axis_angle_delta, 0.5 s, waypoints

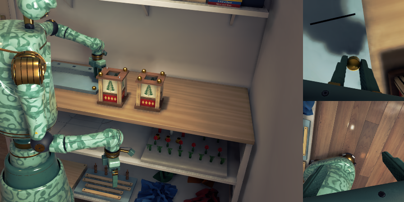R 371 -297 681, 0 0 -100, 0 -100 0, 110. L 414 448 849, 1 0 -100, 55 -83 0, 25. Base. Camera 180 -1328 1625, 29 84 -47, 95 -29 6

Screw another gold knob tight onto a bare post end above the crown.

right position: 0.0 0.0 0.0
left position: 2.3 -7.2 12.5; rotation: -0.01 -0.03 1.00 18.7; gripper: 1.7
base: 0.0 0.0 0.0
